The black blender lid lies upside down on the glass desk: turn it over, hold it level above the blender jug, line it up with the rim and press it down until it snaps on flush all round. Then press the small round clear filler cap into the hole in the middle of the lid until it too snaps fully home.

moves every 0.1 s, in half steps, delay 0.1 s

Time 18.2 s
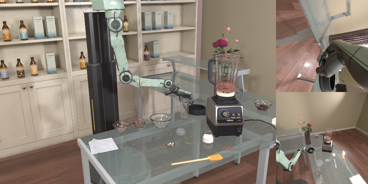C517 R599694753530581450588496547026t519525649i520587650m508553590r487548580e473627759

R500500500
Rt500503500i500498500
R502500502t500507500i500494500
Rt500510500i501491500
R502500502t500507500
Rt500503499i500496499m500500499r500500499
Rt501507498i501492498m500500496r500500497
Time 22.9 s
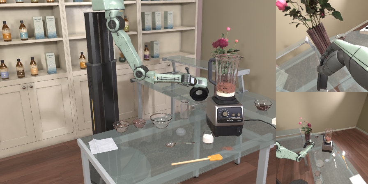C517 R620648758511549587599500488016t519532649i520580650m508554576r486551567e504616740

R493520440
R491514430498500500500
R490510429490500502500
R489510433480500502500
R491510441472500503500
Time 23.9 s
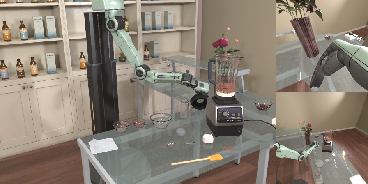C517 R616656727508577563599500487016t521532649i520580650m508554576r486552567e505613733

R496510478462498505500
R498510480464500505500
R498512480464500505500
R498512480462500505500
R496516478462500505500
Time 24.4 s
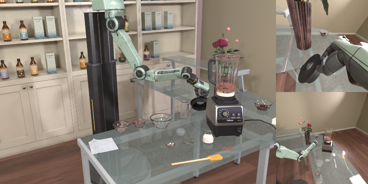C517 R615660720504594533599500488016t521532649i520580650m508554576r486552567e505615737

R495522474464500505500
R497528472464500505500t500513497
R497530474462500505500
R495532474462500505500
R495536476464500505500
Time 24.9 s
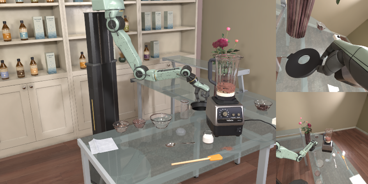C517 R614667711500600499599500488016t520532649i520580650m508554576r486552567e503616742

R497546474468500504500
R497554472474500503500
R495556473484500501500
R496550478492500500500
R497540484496500501500
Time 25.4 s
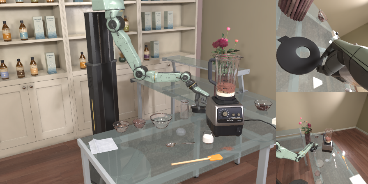C517 R613680703497597477599500488016t520532649i520580650m508554576r486552567e503616743

R498530488496500501500
R499516494
hold
hold
Rt500510498i501491498
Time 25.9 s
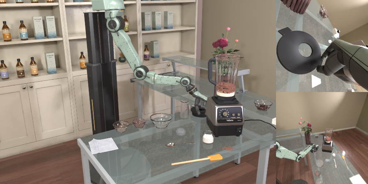C517 R613686701497597475599500488017t520531649i520581650m508554576r486552567e504616742

Rt500503499i500497499
Rt500499500i500501500
hold
Rt500499500i500501500
hold
Rt500497500i499503500
Rt500493500i499507500m500499504r500499503
Rt500491500i500509500m500499507r500499506
Rt500489500i500510500m500500507r500499506
Rt500489500i500510500m500500507r500499507
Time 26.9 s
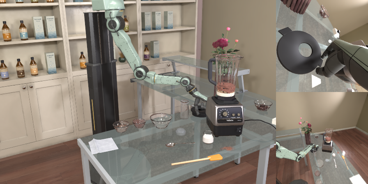C517 R613686701497597475599500488032t519521649i520591650m508553582r487550573e504616742

Rm500500507r500499506
Ri500504500r500498505
Rr500499503
Rm500500501
hold
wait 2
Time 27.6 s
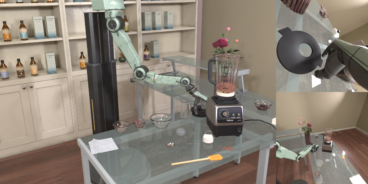C517 R613686701497597475599500488043t520513649i519598650m508553589r487548580e504616742

R500498500
R500486498
R498470500
R494458509504504499500
R488454525508508498500
R482466544514512497500
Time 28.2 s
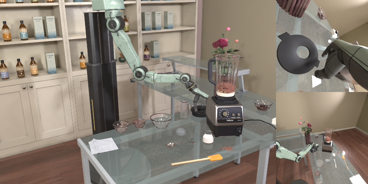C517 R611677703497597477599500485043t519513649i519598650m508553589r487549580e501618744

R477484559518516497500
R475496562520516496500
R479496559518516497500
R482498552516514497500
R482500544514512497500
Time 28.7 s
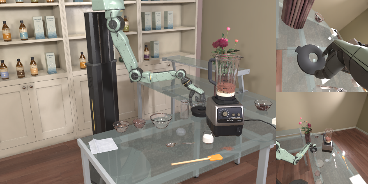C517 R605675720499600494596499470043t519513649i519598650m508553589r487549580e493622749

R486500535512510498500
R491498526508506498500
R494498513
hold
hold
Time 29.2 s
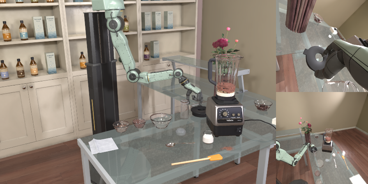C517 R603674726500600500594500466043t519513649i519598650m508553589r487549580e489623751

hold
R500518500
R500534498
R500540498
R500538500
R498532500
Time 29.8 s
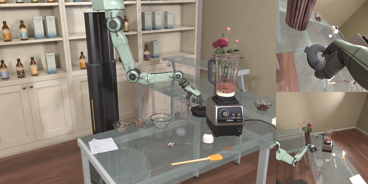C517 R603681725500600500594500466043t519513649i519598650m508553589r487549580e489623751

R498524500
R500512500
hold
R500500500
hold
Rt500502500i500498500
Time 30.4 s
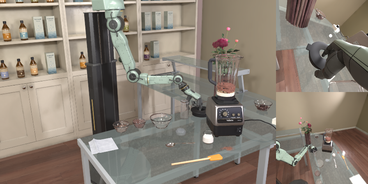C517 R603686726500600500594500466043t519513649i519598650m508553589r487549580e489623751

Rt500506500i500495500
Rt500509500i500492500
Rt500511500i500490500
Rt500511500i500489500
Rt500510500i500495500
Rt500499500
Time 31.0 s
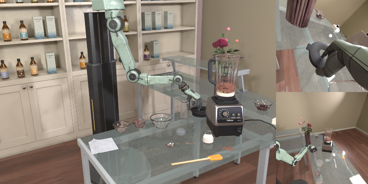C517 R603686726500600500594500466027t519525649i519588650m508553589r487549580e489623751

Rt501503499i501493499m500500498r500500498
Rt501507498i502489498m500500496r500500496
Rt501509498
Rt500512498i501488498m500500496r500500496
Rm500500496r500500497
Rm500500496r500500497
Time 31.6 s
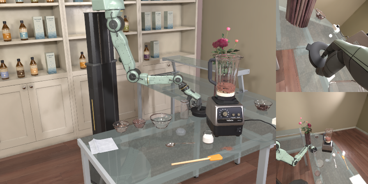C517 R603686726500600500594500466026t520524648i520587650m508553584r487549575e489623751

Rt501512498m500500496r500501497
hold
Rm500500496r500501497
R500496500
R500486500m500501497r500501497
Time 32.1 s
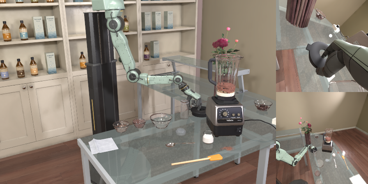C517 R603686726500600500594500466026t519524648i519587650m508553578r487550570e489623751

R500472500
R500452500
R500436500r500501499
R500434500
R500442500
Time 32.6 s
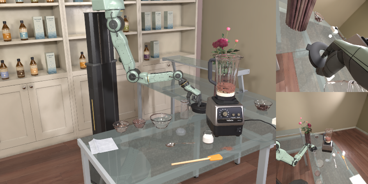C517 R603674726500600500594500466027t519525648i519587650m508554576r486551568e489623751

R502466500
hold
R500500500
hold
R500494500
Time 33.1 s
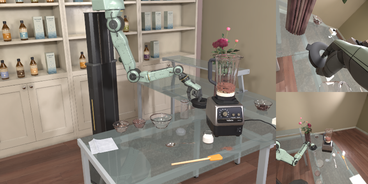C517 R603668726500600500594500466027t519525648i519587650m508554576r486551567e490623751

R506472501501500496500
R514446499501498494500
R519422490499498494500
R519408480499500494500
R519402470498500492500
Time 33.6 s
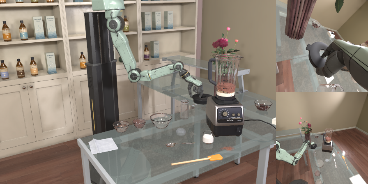C517 R606655724504600500594496467027t519525648i519587650m508554576r486551567e494621749

R517402462497502494500
R517402460497502496500
R517402462497502494500
R518402466497500494500
R517398470497500496500
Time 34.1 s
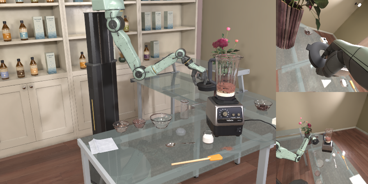C517 R611628714509600497593490465027t519525648i519587650m508554576r486551567e506615743

R516398475497498496500
R517396481497498494500
R515396485497496494500
R514394489495494495500
R513394491495494495500
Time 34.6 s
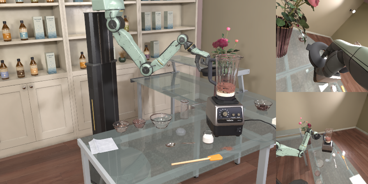C517 R616600708514599495594485468027t519525648i519587650m508554576r486551567e520605737

R511394492497494494500
R508394490497494494500
R508394488495494497500
R506396478496494499500
R504402467496494499500
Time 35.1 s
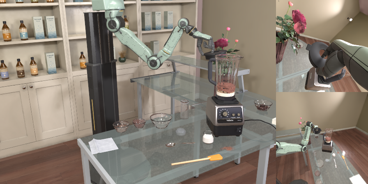C517 R619571706518598492595480475027t519525648i519587650m508554576r486551567e534589729

R502412447496498501500
R501424431496502503500
R502442414499504504500
R502462404502506508500
R502482396503510507500
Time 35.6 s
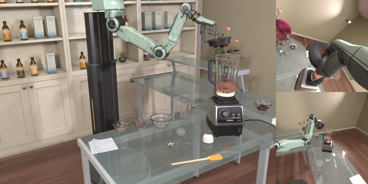C517 R620551687515598490595483475027t519525648i519587650m508554576r486551567e540570715

R504496395503512507500
R506510403506510509500
R508518415507508507500
R509522429507508505500
R509524441505508505500
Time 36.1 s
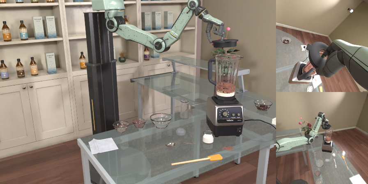C517 R621552661505600495594494466027t519525648i519587650m508554576r486551567e539557703

R510524455505506503500
R508520468504504501500
R505512485
hold
hold
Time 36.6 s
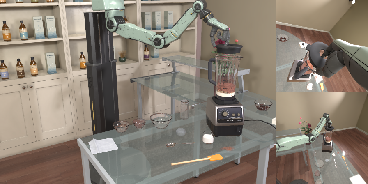C517 R623557652502600499593498462027t519525648i519587650m508554576r486551567e538553700

hold
hold
R498512498498500500500
R496524499
R496530501498500500500
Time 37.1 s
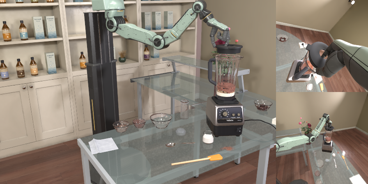C517 R622558652502600498593498462027t519525648i519587650m508554576r486551567e537556700

R498528500
R500530500
R500528500
R498528500
R498524500
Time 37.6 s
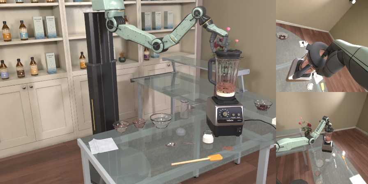C517 R622566652501600498593498462027t519525648i519587650m508554576r486551567e536561701

R500512500
hold
hold
R500500500
Rt501508499i501491498
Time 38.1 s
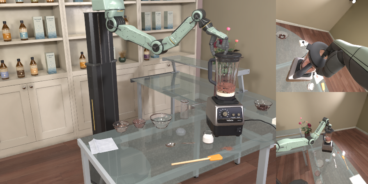C517 R622569652501600498593498462027t519525648i519587650m508554576r486551567e535563702

Rt500503500i500497500
Rt500499500i500501500
hold
Rt500499500i500501500
Rt500499500
Rt500497500i500503500
Rt500494500i500507500m500499504r500499503
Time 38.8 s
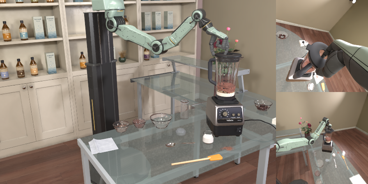C517 R622569652502600498593498462031t519522649i519589650m508554576r486551567e535563702

Rt500491500i500509500m500498508r500497507
Rt500489500i500510500m500498509r500497508
Rt500490500i500510500m500500507r500498508
Rm500501505r500500505
Rm500501504r500500503
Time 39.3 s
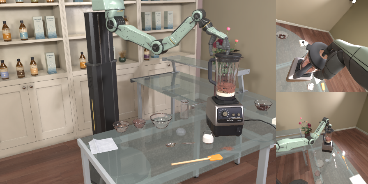C517 R622569652502600498593498462051t519508649i519604650m508552587r487548578e535563702

Rr500500502
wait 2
R500498500
R500484500
R502470500
R511458496500502502500
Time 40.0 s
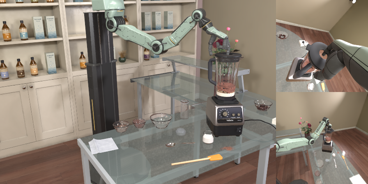C517 R622567652502600498593498462053t519507649i519605650m508553589r487548580e536561701

R522456490
R538470485502502502500
R547488481502504500500
R543496482502504500500
R532498486
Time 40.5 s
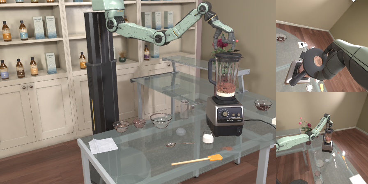C517 R631560649500600500592500460053t519507649i519605650m508553589r487548580e541543700

R515498493500502498500
R504500497
hold
hold
R500500500500500500500
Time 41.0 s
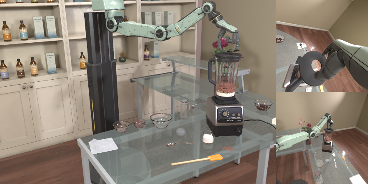C517 R634559647500600500591500459053t519507649i519605650m508553589r487548580e542540700

hold
R500506500
R500516500
R500524498
R500524498
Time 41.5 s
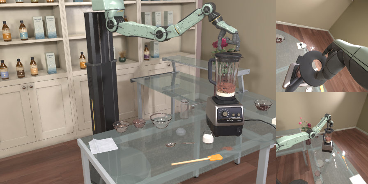C517 R634562647500600500591500459053t519507649i519605650m508553589r487548580e541542700

R500522500
R500516500
R500516500
R502520500
R502528500t500502500i500501500
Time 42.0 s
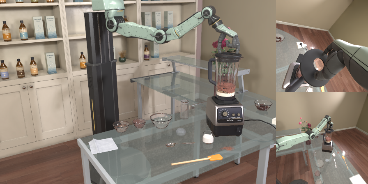C517 R634566647501600500591499459053t519507649i519605650m508553589r487548580e541545700

R504536497t501506500i501497500m500500499r500500499
R506538497t501510500i501492500m500499496r500500496
R504540497t501511500i501491500
Rt501509500i501492500m500500496r500500496
Rt501507500i501494500m500500496r500500497
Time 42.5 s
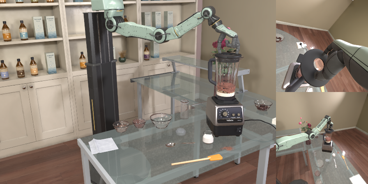C517 R634566647501600500591499459052t519507648i519605650m508552585r487548576e541544700

Rt501505500i501496500m500500496r500500497
R504524497t501505501m500500498
R502498500t501502501i501499501m500500503r500500502
R486468490504502497500t500499500i500501500m500500507r500500506
R459442475508504490500t500496500i500503500m500500507r500500506
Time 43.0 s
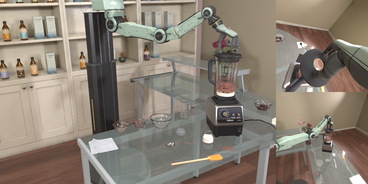C517 R634564646501600501591500458050t520509649i520604650m508552585r487548576e540544699

R429436461511506486500
R411452450511508484500
R407480442513510483500r500500501
R411510442513510485500
R416536447514508487500
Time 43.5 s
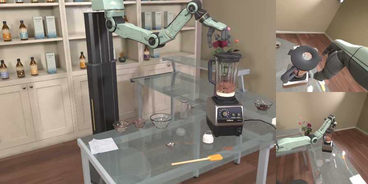C517 R612555633516598510587491451055t519505649i519607650m508552589r487548580e527554687

R420554456514508489500
R424568464515506491500
R432578472515504491500
R439588479515504493500
R444592484513504493500
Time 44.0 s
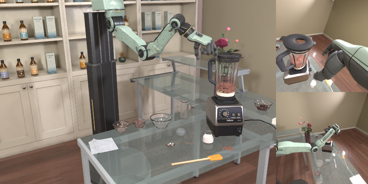C517 R593574624526594522583490445055t519505649i519607650m508552589r487548580e510573683

R447594490513504493500
R450594493513504495500
R451596497511502496500
R453596501511504496500
R454598503511504496500
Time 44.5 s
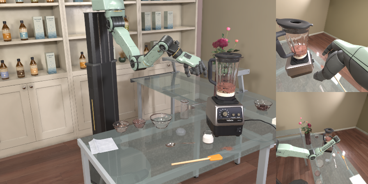C517 R579600623532589532580492441055t519505649i519607650m508552589r487548580e497589688

R454596505511504496500
R452596507511506496500
R454596507509506496500
R455598509509506496500
R455598511509508496500
